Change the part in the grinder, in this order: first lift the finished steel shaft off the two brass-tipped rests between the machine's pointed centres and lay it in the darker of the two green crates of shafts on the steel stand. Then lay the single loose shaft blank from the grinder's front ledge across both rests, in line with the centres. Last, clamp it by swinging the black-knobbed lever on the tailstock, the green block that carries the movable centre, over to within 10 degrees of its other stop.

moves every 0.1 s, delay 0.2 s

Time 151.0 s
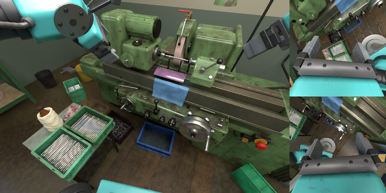C545 R576532328493582557596490527094 L469540350531576557537545419094

hold
L502501502501502501500
L505503506502505504497
L508505510503509507500
L510507513504512509500
L512508514505513510500
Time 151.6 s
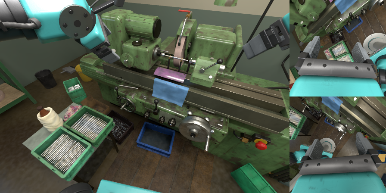C545 R576532328493582557596490527094 L470541351531576557531548418091

L513508515506514510496
L513507516506514510500
L513508516506514510500
L512507515506514510500
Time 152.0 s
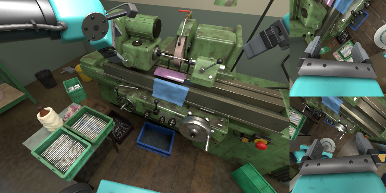C545 R576532328493582557596490527094 L476544358531577557506558419087

L512507515505514510496
L512508515505514511500
L512507514506514510500
L513506514506514510500
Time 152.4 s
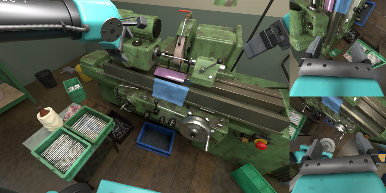C545 R576532328493582557596490527094 L482548365530577556476563426083

L513507515506514511496
L512507515505514510500
L511506514505514510500
L512506514506514510500
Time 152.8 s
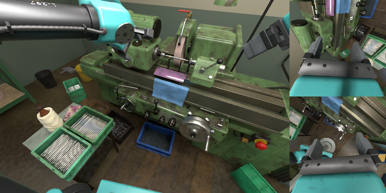C545 R576532328493582557596490527094 L488551372530577557451564440079

L513506514506514510497
L512506514506514510500
L512506514505514511500
L512506514505514511500
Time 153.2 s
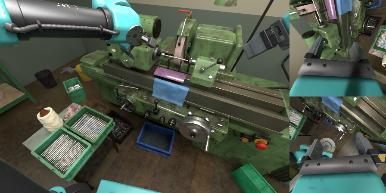C545 R576532328493582557596490527094 L492553377531576557433560456076

L512506514506514510496
L511506513506514510500
L512505513506514510500
L512505514505514510500
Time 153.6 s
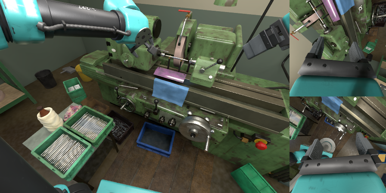C545 R576532328493582557596490527094 L498556384530577557415549480072

L512505514505514510496
L512505514506514510500
L512505513506514511500
L512506514506514511500
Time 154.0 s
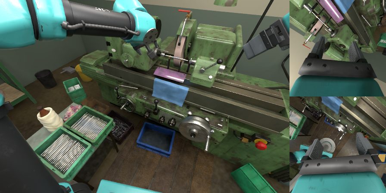C545 R576532328493582557596490527094 L503558389530577557407537499068

L512506514506514510496
L512506514505514510500
L511506513505514510500
L512506514506514510500
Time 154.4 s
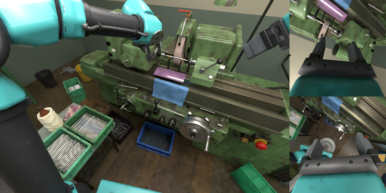C545 R576532328493582557596490527094 L508560395530576557405521523064

L512506514506514510496
L512506515505514511500
L512506515505514511500
L513507515506514510500
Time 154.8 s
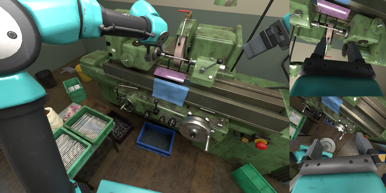C545 R576532328493582557596490527094 L514563402530577557411501546060

L512507515506514510496
L513508515505514511500
L513508515505514510500
L513509516506514510500
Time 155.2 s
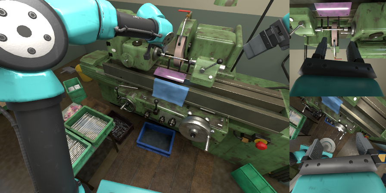C545 R576532328493582557596490527094 L519566408530577557423485561056

L513510517506514510496
L514510517506515511500
L514510518506515511500
L514510518505514510500
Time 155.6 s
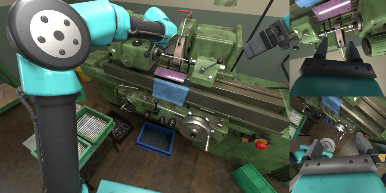C545 R576532328493582557596490527094 L525570415530577557441468574052

L514512518505514510496
L514512518506514510500
L515512519506514510500
L515514520506514510500
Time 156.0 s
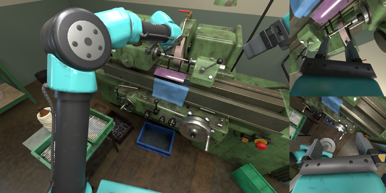C545 R576532328493582557596490527094 L531575423530577556465454582048

L515515520506514510496
L515515521506514511500
L516515522506514511500
L516516522505514510500
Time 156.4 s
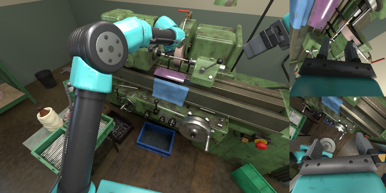C545 R576532328493582557596490527094 L538581432530577557491443582044

L517517522505514510497
L516516521506513510500
L515515520506513509500
L512512516504511508500
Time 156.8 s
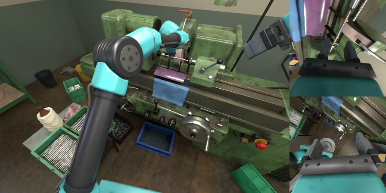C545 R576532328493582557596490527094 L545588441530577556518437576041

L509509512503508506500
L505505507502504503500
hold
hold
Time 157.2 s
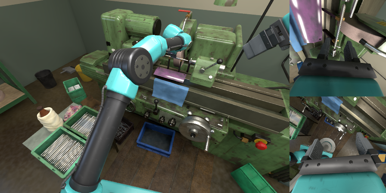C545 R576532328493582557596490527094 L550593447530577557535436568041

L500500500
hold
L501502502500500500491
L503509508
L506518515
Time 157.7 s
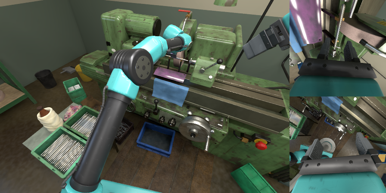C545 R576532328493582557596490527094 L550593448530577557535436568038

L508526520501501500500
L509526521501501500500
L508522517
L506514511
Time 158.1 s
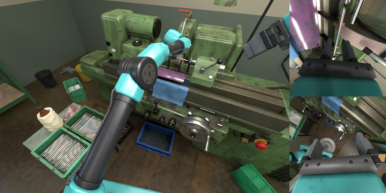C545 R576532328493582557596490527094 L553601455530576557536436567032

L502507506
hold
hold
L500501500500500500468
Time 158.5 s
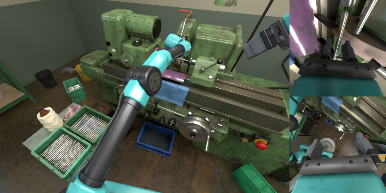C545 R576532328493582557596490527094 L555607459530576557536436568032

L500500500
hold
hold
hold
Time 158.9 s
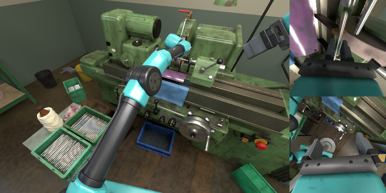C545 R576532328493582557596490527094 L555607459530576557536436568011

hold
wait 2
L498490495
L495480489
L489473480
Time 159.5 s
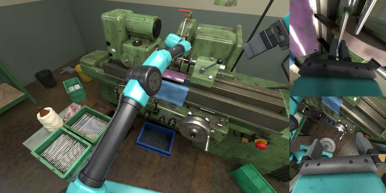C545 R576532328493582557596490527094 L554606458530577557536436568010

L485475471
L478476464500501501500
L472479462499502502500
L463486465499504504500
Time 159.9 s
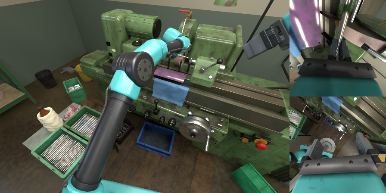C545 R576532328492582557596490527094 L549596449530576557536435567010

L455498472499507507500
L449509479500509509500
L449516486499509510500
L447520490499510511500
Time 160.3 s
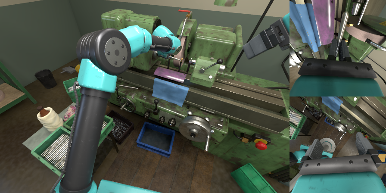C545 R576532328492582557596490527094 L532592435528579555546439564010

L447520491500510511500
L447520490500510511500
L448520490499510512500
L448520491499510512500
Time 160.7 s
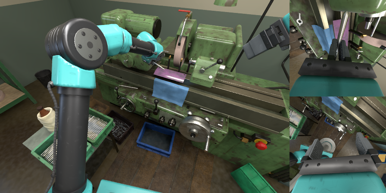C545 R576532328492582557596490527094 L506602430522583551567449555010

L448520491500510511500
L447520490500510511500
L449520490499510511500
L448520491499510511500
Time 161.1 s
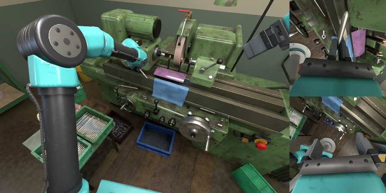C545 R576532328492582557596490527094 L483611426515587548582462543010

L448520491500510511500
L448519490500510511500
L447520490500510511500
L448520491500510510500
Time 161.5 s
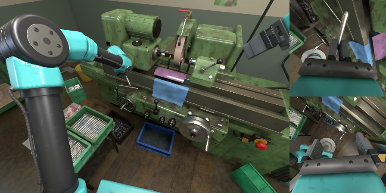C545 R576532328492582557596490527094 L463619423508589546592476531010

L448520490499510510500
L450521489499510511500
L450523488498511511500
L452524486497511510500
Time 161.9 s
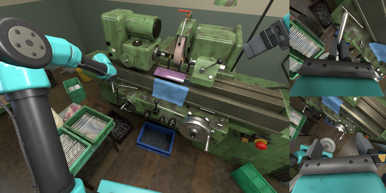C545 R576532328492582557596490527094 L440628418501590544598491517010

L453525484496511509500
L454527482494512509500
L456529482493512508500
L458531480492512508500
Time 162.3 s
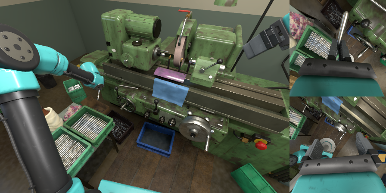C545 R576532328492582557596490527094 L417641411494592539600508496010

L460532477491512508500
L462533476490512508500
L464534475489512507500
L466534474488511507500
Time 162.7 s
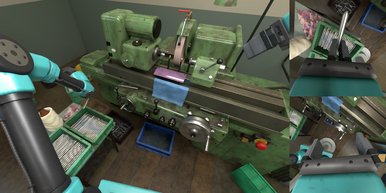C545 R576532328492582557596490527094 L401653403489595530596518479010

L470533474488511506500
L477526479489509505500
L484519485492506504500
L491510491496503502500
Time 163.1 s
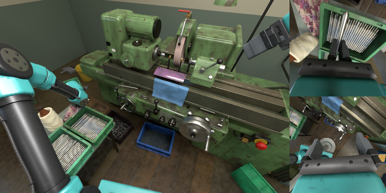C545 R576532328492582557596490527094 L387668392484598515589521459010

hold
L500500500499500500500
L500500500
L500500500
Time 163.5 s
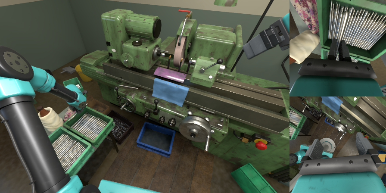C545 R576532328493582557596490527094 L383672389482598510587521455010

L503506499
L509516497499501499500
L515528494499501497500
L519537492498500496500
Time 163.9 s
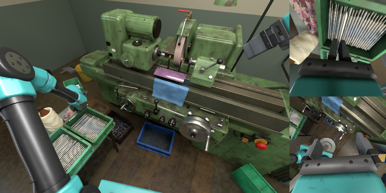C545 R576532328493582557596490527094 L384674389482598509587520454010

L517541492498500496500
L511539496
L504534498500500499500
L501530499
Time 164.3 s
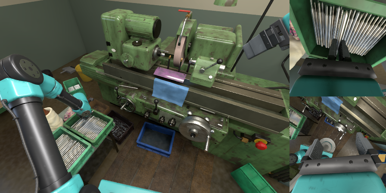C545 R576532328493582557596490527094 L391690386487599507587515453010

L500525500
L500519500
L500512500
hold
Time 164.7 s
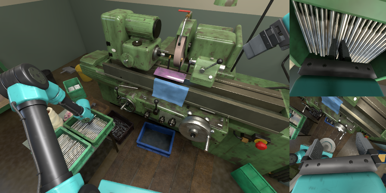C545 R576532328493582557596490527094 L392703386487599507587514453010

L500500500
hold
L500499500500500500514
L500500500
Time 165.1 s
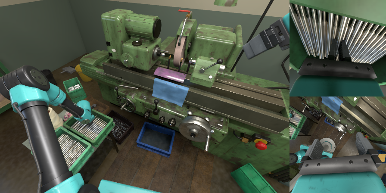C545 R576532328493582557596490527094 L392705386487599507587515453010

hold
hold
hold
L500493500
